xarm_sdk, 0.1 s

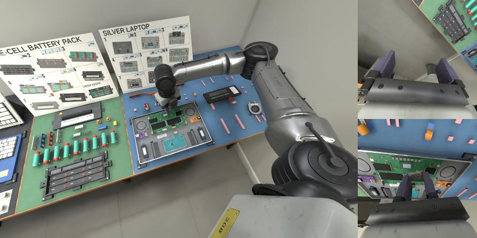R 465 -277 75, -10 2 -99, -22 -98 0, 29. L 511 403 334, 0 0 -100, 0 -100 0, 94. Base. Head -48 62. Camera 203 -48 610, 31 -35 -88, -74 -67 0
right.set_servo_cartesian([464.6, -277.5, 74.6, 180.0, 5.9, -12.5])
right.set_gripper_position(263)
left.set_servo_cartesian([510.8, 402.8, 333.8, 179.9, 0.0, 0.0])
left.set_gripper_position(850)
base.move(0.0, 0.0, 0.0)
head.move(-48.0, 61.9)

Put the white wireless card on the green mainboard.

right.set_servo_cartesian([435.9, -295.8, 64.6, 180.0, 1.9, -26.0])
right.set_gripper_position(230)
left.set_servo_cartesian([511.3, 403.2, 333.8, 179.9, 0.0, 0.0])
base.move(-0.1, 0.0, 0.0)
head.move(-47.9, 61.9)
